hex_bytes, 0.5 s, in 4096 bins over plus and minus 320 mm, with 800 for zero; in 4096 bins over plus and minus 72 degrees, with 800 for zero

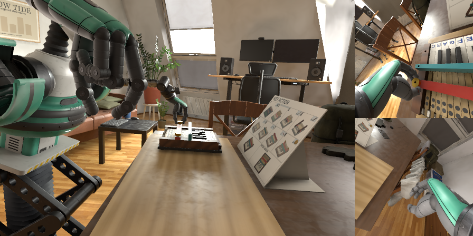R -87 49 290, 1 100 0, 99 -1 -14, 22, tips 15 28 124, 24 65 125, 6 65 125, -10 40 66, -22 39 59. L 27 260 1200, 0 100 0, -83 0 -56, 23, tips 15 -26 124, 24 -64 126, 6 -64 126, -10 -40 66, -21 -39 59. Base. Camera 352, 1 20 98, 100 -5 0

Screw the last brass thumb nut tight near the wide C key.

800800800800800800C538008008008008008008008008008008008008008008007F87FE7FF7F57FAD88F098077C07F47FC8117F780080E7F68018017E18048037EF800800800
